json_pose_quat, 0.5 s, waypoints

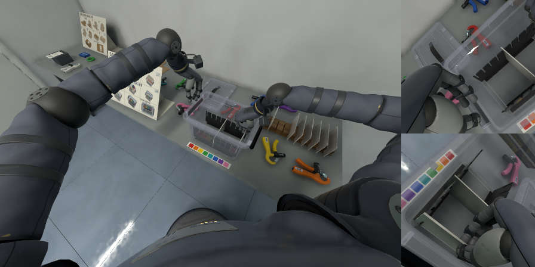R 433 -298 136, -14 -21 -97, 64 72 -25, 0, tips 15 35 125, 19 47 120, 5 47 119, -10 43 56, -22 42 51. L 576 -93 249, -20 16 -97, -55 80 25, 14, tips 15 -32 125, 23 -60 125, 6 -62 125, -10 -40 66, -21 -39 59. Base. Camera 121 -18 622, 57 -14 -81, -24 -97 0
{"right": {"position": [0.433, -0.298, 0.136], "rotation": [0.027, -0.350, -0.928, 0.124], "gripper": 0.000, "thumb": [0.015, 0.035, 0.125], "index": [0.019, 0.047, 0.120], "middle": [0.005, 0.047, 0.119], "ring": [-0.010, 0.043, 0.056], "little": [-0.022, 0.042, 0.051]}, "left": {"position": [0.576, -0.093, 0.249], "rotation": [0.070, 0.300, -0.945, -0.108], "gripper": 0.014, "thumb": [0.015, -0.032, 0.125], "index": [0.023, -0.060, 0.125], "middle": [0.006, -0.062, 0.125], "ring": [-0.010, -0.040, 0.066], "little": [-0.021, -0.039, 0.059]}, "base": [0.000, 0.000, 0.000]}

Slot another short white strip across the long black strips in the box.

{"right": {"position": [0.434, -0.296, 0.095], "rotation": [0.036, -0.348, -0.926, 0.146], "thumb": [0.018, 0.051, 0.121], "index": [0.020, 0.041, 0.117], "middle": [0.005, 0.043, 0.117], "ring": [-0.010, 0.042, 0.056]}, "left": {"thumb": [0.015, -0.031, 0.125], "index": [0.023, -0.061, 0.125], "little": [-0.021, -0.039, 0.060]}}
